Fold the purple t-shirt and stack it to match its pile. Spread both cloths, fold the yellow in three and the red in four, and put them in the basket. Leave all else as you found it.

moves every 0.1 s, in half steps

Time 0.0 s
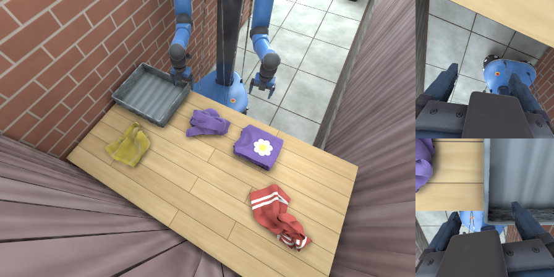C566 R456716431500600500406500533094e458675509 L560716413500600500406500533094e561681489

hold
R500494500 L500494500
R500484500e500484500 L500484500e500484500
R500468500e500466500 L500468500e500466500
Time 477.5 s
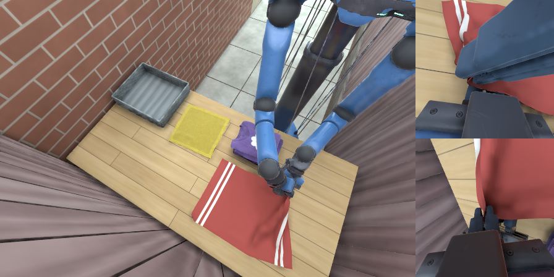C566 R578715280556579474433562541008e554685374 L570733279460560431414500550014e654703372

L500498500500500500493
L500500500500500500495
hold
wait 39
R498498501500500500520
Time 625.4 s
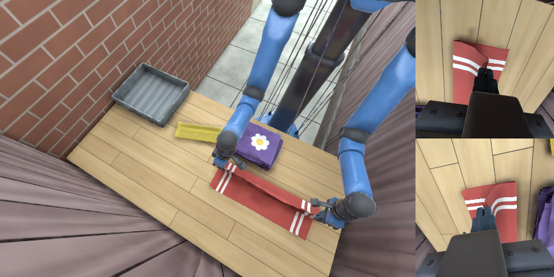C566 R503714310493599488550514586002e542680386 L600714255493599488450487414002e637680332

R481530465507500496500 L482530467507500496500
R479534466507500496500 L481534465507500496500
R479534466507500496500 L479534466507500496500
R484536470506500494500 L482536471507500496500
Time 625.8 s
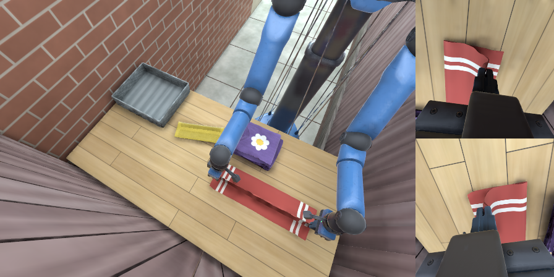C566 R498722302496600494550507586002e538673378 L596722248497600494450493414002e633674324

R488538477504500495500 L487538475505500497500
R490540481505500497500 L489540479505500497500
R490536481505500497500 L491536482505500497500
R493520488 L494522489
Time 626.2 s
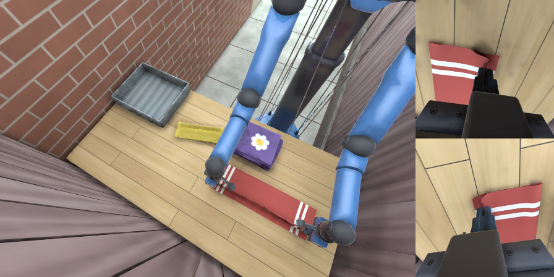C566 R496730298499600498550502586002e534666370 L594730243499600499450498413002e629667316

R496506497 L498506496
hold
hold
hold
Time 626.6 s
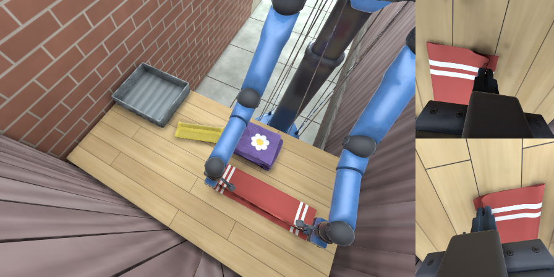C566 R496731298499600497550503586002e533666370 L594731243499600498450498413002e629667316

hold
hold
hold
R506486511 L506488511498500501500
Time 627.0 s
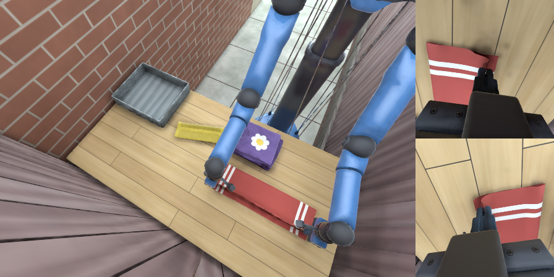C566 R496731298499600498550502586002e533666370 L594730243499600498450498413002e629667316

R512474523498500501500 L514474522
R515472528496500502500 L518470529496500502500
R515472528496500502500 L517470527496500502500
R514472526496500502500 L516472525496500502500
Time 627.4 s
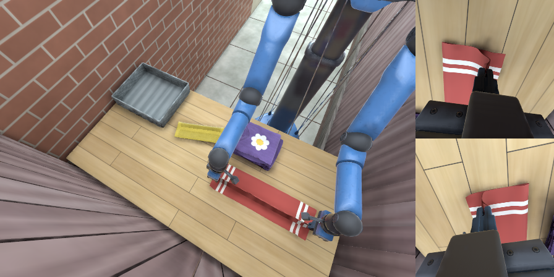C566 R499724304498600495550506586002e537672377 L597724249497600495450494413002e632673323

R513472525496500502500 L515474524496500502500
R513472525496500505500 L516474525496500502500
R516472525494500506500 L516472525495500503500
R517472527493500504500 L515472528493500504500
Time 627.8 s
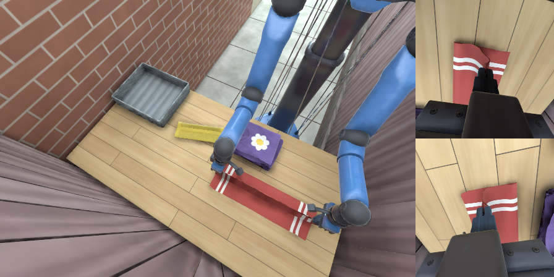C566 R502719308495599491550511586002e541678383 L600719253495600492450490414002e636678329

R515470528493500504500 L515472528491500505500
R515472528493500504500 L517470527491500505500
R515472528493500504500 L517470527493500504500
R515472528493500504500 L514472526493500504500
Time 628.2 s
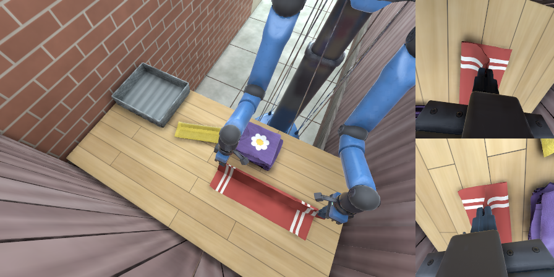C566 R505712315492599485550517585002e544682390 L604712260491598485451483415002e640683336

R514474526493500504500 L514474526493500504500
R518480529491500505500 L516480530491500505500
R520484532491502505500 L520486532491500505500
R519488535489502506500 L521488534491500505500
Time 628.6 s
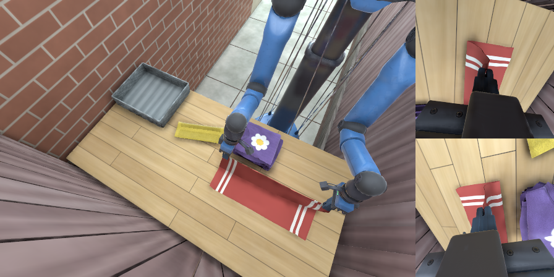C566 R510707322488597478549526583002e549686398 L608707267487597478452475416002e644686344

R519490535489500506500 L519490535491500505500
R519502535494500506500 L519502535493500504500
R516514530 L518514529
R501514502504500498500 L501514502502500499500
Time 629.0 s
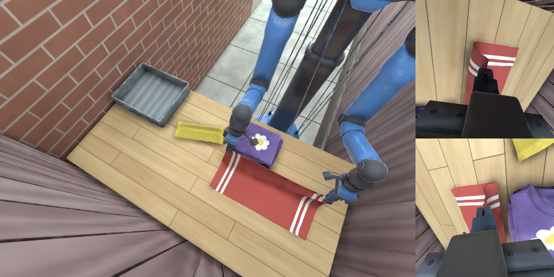C566 R514708329485595474549530582002e554689408 L612709274485596474452470417002e648689354

R485512472508500493500 L486512474509500495500
R478518464511500494500 L480516463511500494500
R480524468509500495500 L481524465509500495500
R485524472507500496500 L482526471507500496500
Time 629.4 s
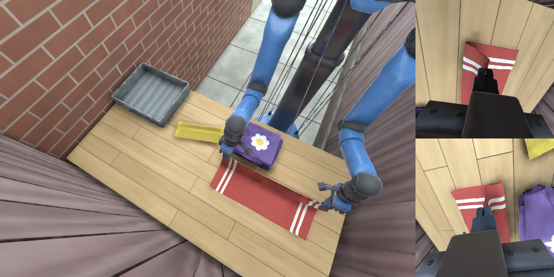C566 R509713321489598481550522584002e549687400 L607713266489598481451478415002e644687346

R487524475507500496500 L485524476507500496500
R487524475507500496500 L488522477506500494500
R484524475507500496500 L486524474506500494500
R483526473507500496500 L483526473507500496500
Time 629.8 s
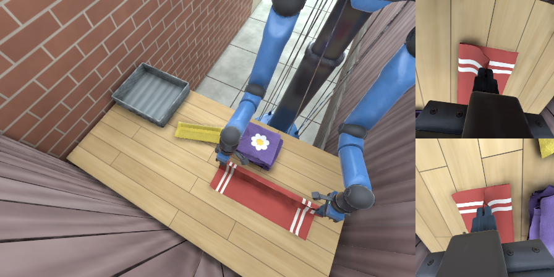C566 R506718316492599487550515585002e546683393 L604718261493599487451485414002e641684339

R486528474505500497500 L484528475507500496500
R487526475505500497500 L487526475505502497500
R487524475505500497500 L488526477505502497500
R486524478506500494500 L487526475505500497500
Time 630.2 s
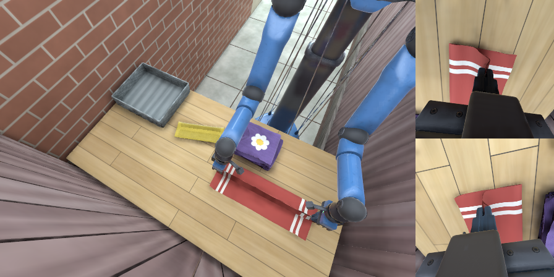C566 R503725310495600492551510586002e542680386 L601725255495600492450491414002e637680332

R485526476506500494500 L487526475507500496500
R485530472505500497500 L486528474507500496500
R484534470505500497500 L484532470505500497500
R484534470505500497500 L484534470505500497500
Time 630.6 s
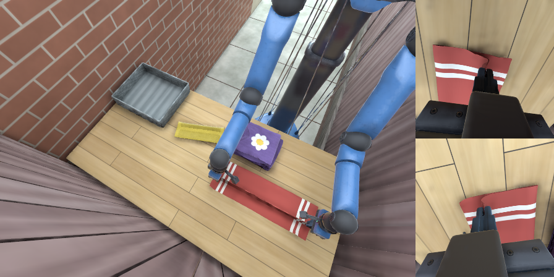C566 R499732304498600496551504586002e538674378 L597732249498600497450496414002e633675324

R484530475505500497500 L484532475505500497500
R490518485 L490518485
hold
hold
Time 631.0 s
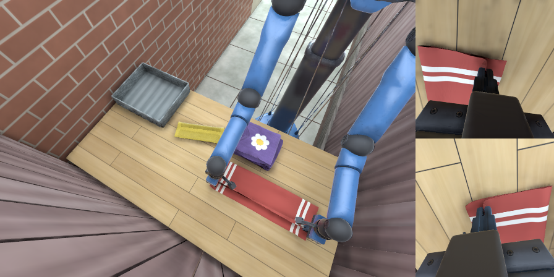C566 R497735301499600498551502586002e535669373 L595735246499600499450498414002e630670319

hold
hold
hold
R496506493502500499500 L496506493502500499500
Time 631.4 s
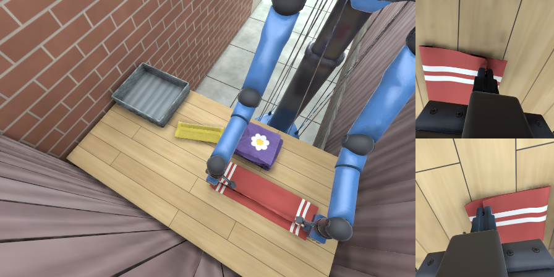C566 R497735301499600498551502586002e535669373 L596735246499600499450498414002e631670319

R493510488504500498500 L492512486503500496500
R492512486 L491514482504500495500
R492514486502500499500 L491512484
R492514486502500499500 L491512484504500498500
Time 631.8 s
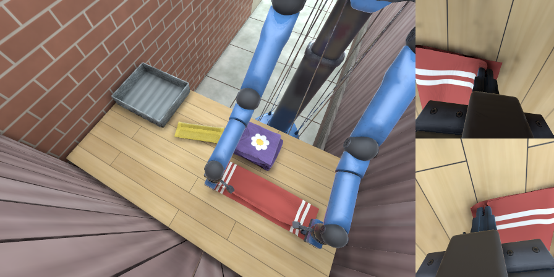C566 R496739298500600500551500586002e532663368 L594739242501600502450502414002e627664313

R494510489504500498500 L492510486504500498500
R497504495 L495504491
hold
R498500501
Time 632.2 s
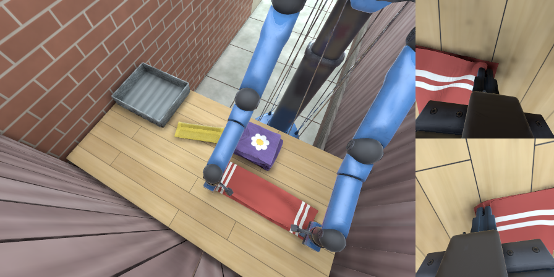C566 R495740296501600501551498586002e530658364 L593740241502600503450503414002e625658308

hold
hold
hold
R500500500500500500540 L500500500500500500540
R500500500498500501540 L500500500498500501540
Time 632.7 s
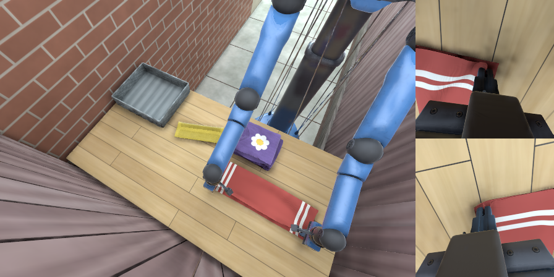C566 R495740296501600501551498586002e530658364 L593740241502600503450503414002e625658308

R501498502498500501540 L500498500498500501540
R501498502498500501540 L501498502498500501540
R500496500498500501530 L500496500498500501540
L500498500498500501528
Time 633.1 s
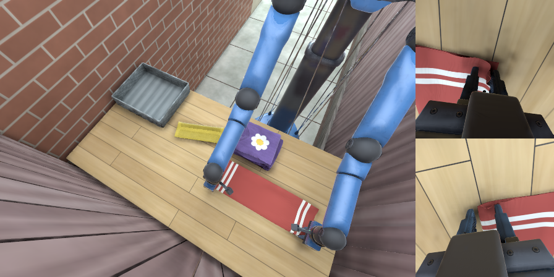C566 R495739297500600500551500586042e531660365 L593739241501600501450501414031e626660310

hold
R500500500 L500500500498500501500
hold
hold
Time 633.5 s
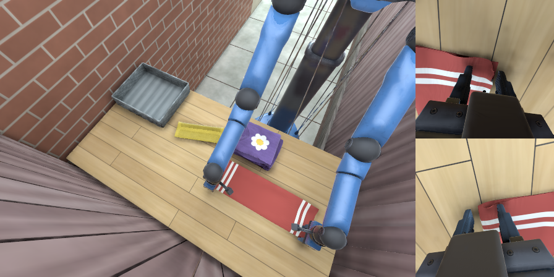C566 R495739296500600500551500586044e531660365 L593739241500600500450500414045e626661311

hold
L500498500
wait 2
R500498500 L500498500
R500492500e501494502 L500492500e500492500
R500486500e501488502 L500486500e500486500
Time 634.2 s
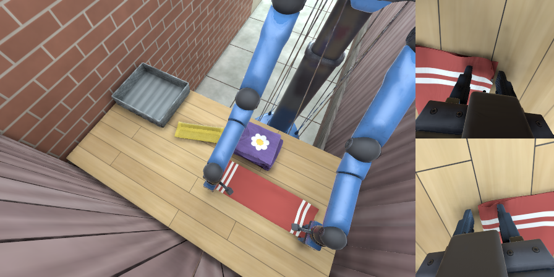C566 R495739296500600500551500586044e531660365 L593739241500600500450500414045e626660311

R501486502e500486500 L500486500e500486500
Re500492500 Le500492500
hold
hold
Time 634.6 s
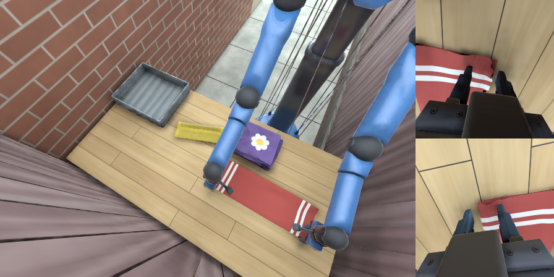C566 R495737297500600500551500586044e531658365 L593737241500600500450500414045e626658310

R508474498500490500496 L501486502500510500495
R515448499500480500500 L501472502500520500500
R519438501500476500500 L501468502501522502500
R522444499499474503500 L502470504501522502500
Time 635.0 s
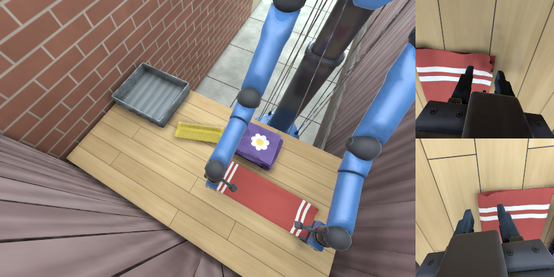C566 R497728296500600500540500592040e533662368 L592732241500600500440500420040e627660312

R535464490498472505500 L501484502500526500500
R549486485495468507500 L500498500500530500500
R555494480494468510500 L501504497500530500500
R558494480494468510500 L501504497500530500500
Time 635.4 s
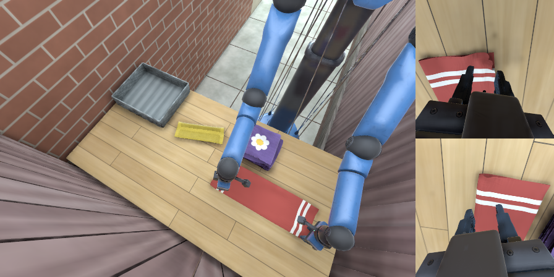C566 R507723293495600496518505598040e540666370 L593731241499600500424500434040e627661312

R558492480494466510500 L502504499499530503500
R556494481492466511500 L501504502499530503500
R558494480492468511500 L501504502500530500500
R558492480494468510500 L500502500500530500500
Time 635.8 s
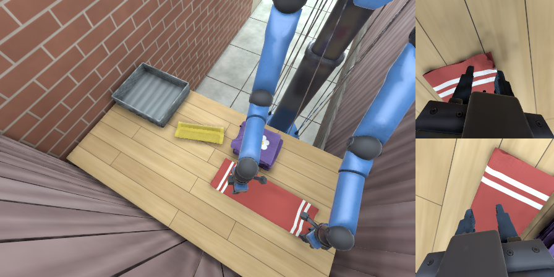C566 R520722289488599488492511599040e548670372 L593732241499600500411499454040e627661312

R558494480494468510500 L502502499498530501500
R557494479494466510500 L502504499498530501500
R558494480494466510500 L502504499501530502500
R558492480491468509500 L500504500501530502500
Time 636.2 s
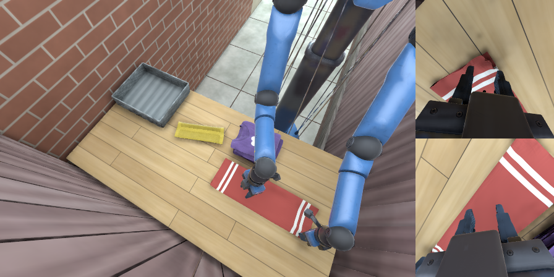C566 R532720284484597481466513593040e554672374 L593733240498600500403498476040e628660312

R558492480491468509500 L500504500498530501500
R558492480494468510500 L500504500498530501500
R559494479494466510500 L502504499500530500500
R559494479492466511500 L502504499500530500500
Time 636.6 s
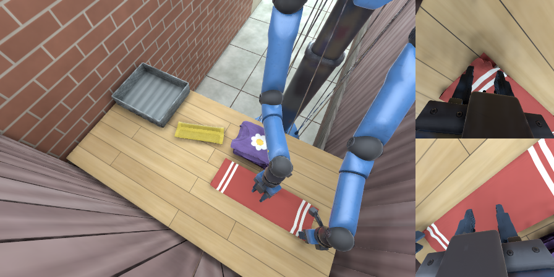C566 R545719279483594471443514581040e560674375 L593734240497600500400497499040e628660311

R559492479492468511500 L501504502501530502500
R561494478494468510500 L501504502501528502500
R572508482491468509500 L502502499498528501500
R585524486490470507500 L502504499499528503500
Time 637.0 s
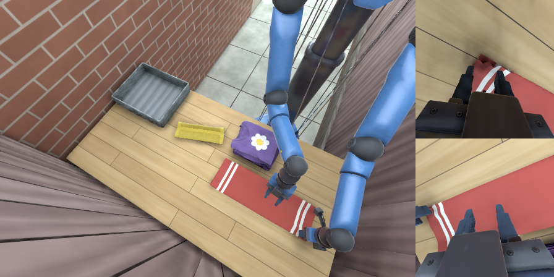C566 R559719275484591462424513563040e565674376 L593735240497600501402496521040e628660311

R591530487490470507500 L501506502501528502500
R593528486489470508500 L502504499501526502500
R591528487489470508500 L502504499501526502500
R591530487490470507500 L502504499501526502500
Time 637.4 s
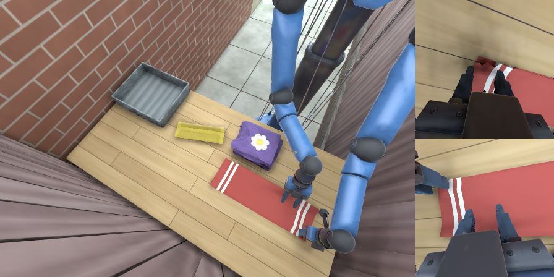C566 R580725271488587452410511543040e572675378 L594736240495600503409495541040e628658310

R592530485490470507500 L502504499501528502500
R592528485489470508500 L502504499501528502500
R591528487489470508500 L502506499501526502500
R586526490490472507500 L503504501500524500500
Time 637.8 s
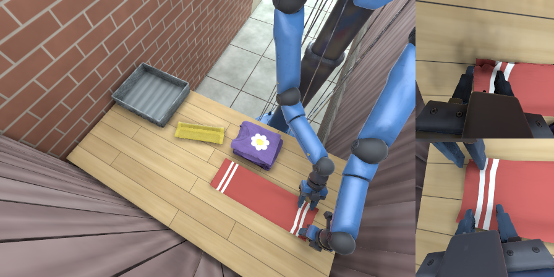C566 R600732268494582443402507521040e579673377 L594737240495600505419493559040e628656308

R554516494496482505500 L502500499500516500500
R517504498 L500500500
hold
hold
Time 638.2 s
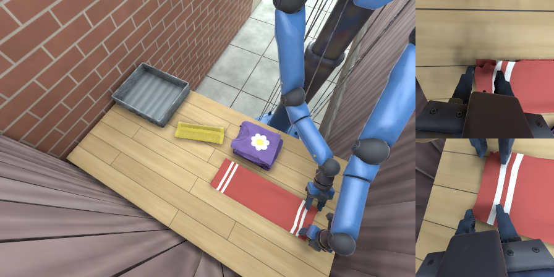C566 R607734267497581441401505513040e581671375 L594738240495600505424493565040e628655307

hold
hold
R510502497500504504500 L505502502
R519506492500506509500 L507504501
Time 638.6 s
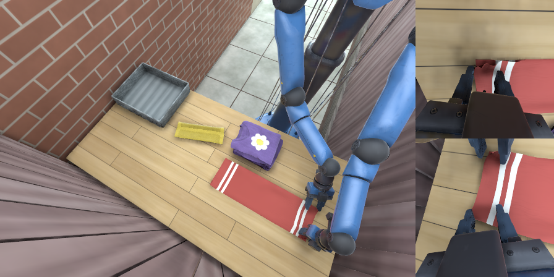C566 R607735267495581441401504514040e582670374 L595738240495600505424493564040e628656307

R524506489500506509500 L509504500
R523506492502506508500 L509504500
R514514497501506506500 L505510502
R504522500500504504500 L501514502
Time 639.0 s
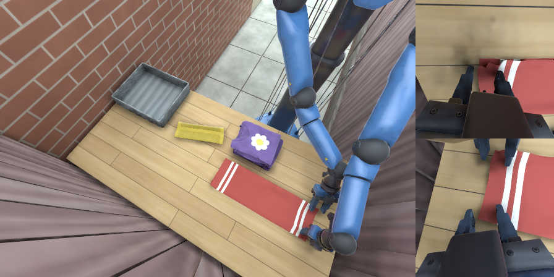C566 R612737265487581442402498519040e588663368 L596740240495600505424493564040e629656307

R499516503
L500502500
hold
R500500500
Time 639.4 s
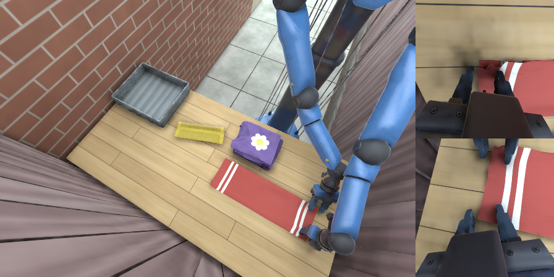C566 R612739265486581442402497519040e589662367 L596741240495600505424493564040e628655306

hold
hold
hold
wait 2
R500502500 L498502501
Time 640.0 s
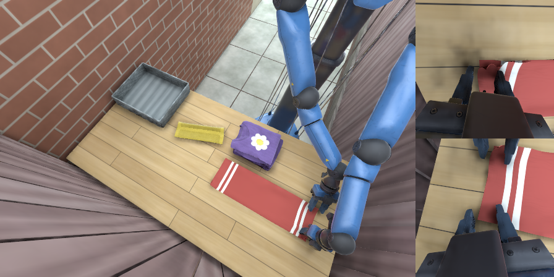C566 R612739265486581442402497519040e589662367 L596741240495600505424493564040e628655306

R500506500 L500506500
R500506500 L500508500
R500506500 L500506500
R501508502 L500506500
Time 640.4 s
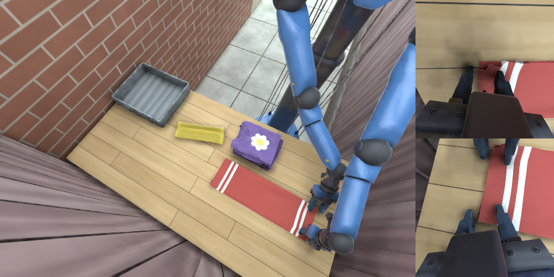C566 R612740265486581442402497519040e590661366 L596742240495600505424493564040e628654305

hold
R498510501 L500508500
hold
L500510500
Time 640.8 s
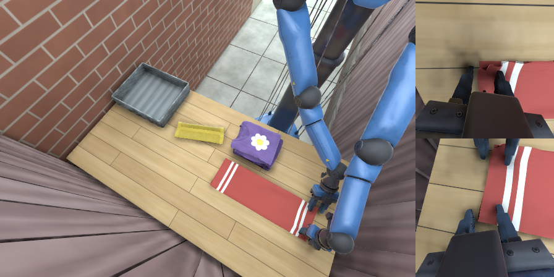C566 R612740265486580442402497519040e590660365 L596742240495600504424494564040e628653305

hold
L500508500
R500510500502500499491 L500508500501500502493
hold
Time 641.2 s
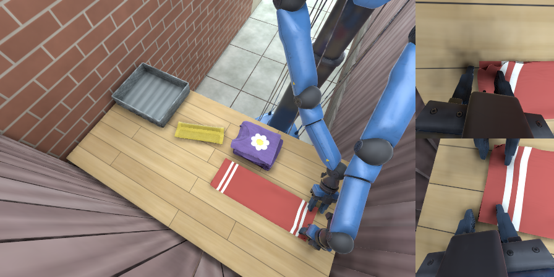C566 R612740265486580442402497519040e590660365 L596742240495600504424494564040e628654305

R498510501
hold
hold
L498508501503500501497
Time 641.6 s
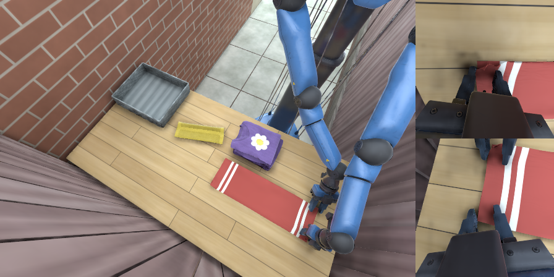C566 R612740265486580442402497519032e590660365 L597742240495600504424494564033e628654305

hold
hold
R500510500504500498490 L498510501500500500491
R500510500504500498490
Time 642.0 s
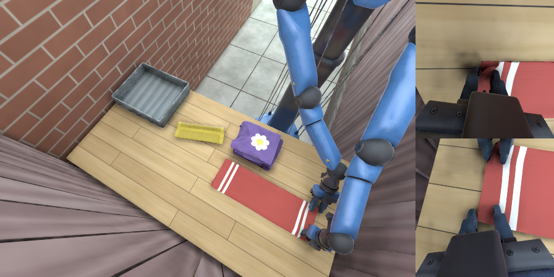C566 R612740265486580442402497519032e590659365 L596742240495600504423494564022e627653305

R498510501502500499490 L499508503
hold
hold
hold
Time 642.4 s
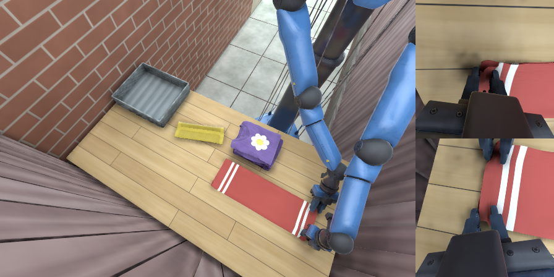C566 R611740265486580442402496519022e590659365 L596742240495600504423494564022e628653305

R499510503501500497491 L502510504503502501492
hold
L502508504502500499500
R501510502
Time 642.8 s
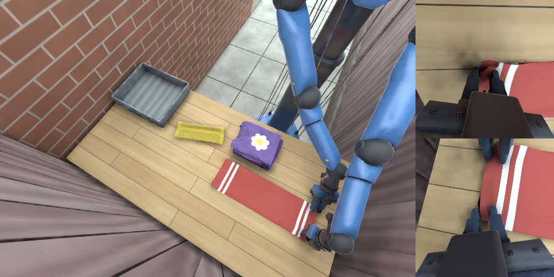C566 R611740265486580442402497519014e590660365 L596742240494600505424493564021e628653304

L501510502500500500504
L503510501
R501510502502500499493 L503508501502500499493
R501510502502500499493 L503508501502500499493
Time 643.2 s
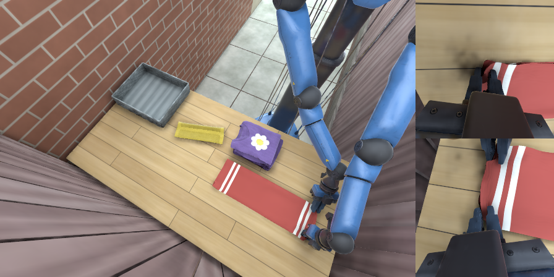C566 R611740265486580442402497519011e590660365 L596742240494600504424493564014e628653305

R502510504502500499495 L503508501499500498493
R500510504502500499495
R500512504502500499495
hold
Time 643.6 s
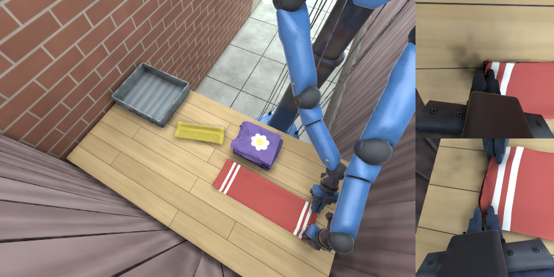C566 R611740265486580441402497520010e590660365 L596742240495600504424493564006e628654305

hold
hold
hold
hold
hold
hold
L500508500
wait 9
L502510499
hold
